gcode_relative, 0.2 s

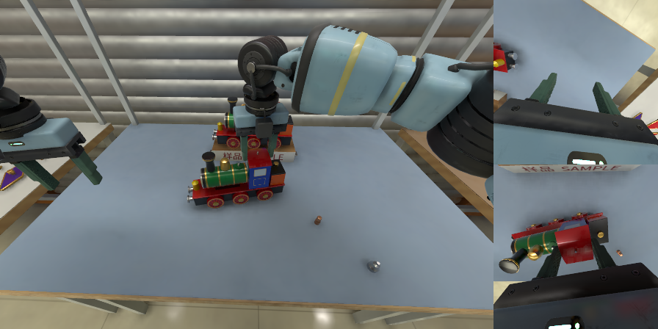R 571 -11 156, 0 0 -100, 22 -97 0, 57. L 443 359 180, -1 1 -100, -22 97 1, 70. Base. Camera 223 3 443, 73 3 -68, 4 -100 0

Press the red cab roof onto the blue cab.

T1 G91 G1 X0.1 Y0.0 Z11.0 A0.0 B0.0 C0.0 S46.6
